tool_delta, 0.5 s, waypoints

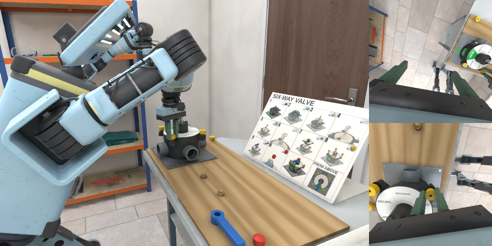R -58 312 911, 0 100 1, -75 0 -66, 24. L -189 96 1249, 0 100 0, 48 0 -88, 110. Base. Camera 442, -1 28 96, 100 3 0

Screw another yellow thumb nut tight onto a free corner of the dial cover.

R499499498500500524476 L500500500
